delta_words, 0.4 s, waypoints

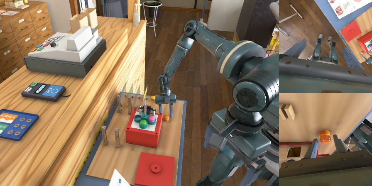R 159 835 876, 7 86 -51, 99 0 13, 46. L 205 428 296, 0 100 0, -42 0 91, 110. Base. Camera 876, 0 61 79, 100 -1 0

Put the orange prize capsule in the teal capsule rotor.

R right 0 tipaway 0 close 46 B500500500
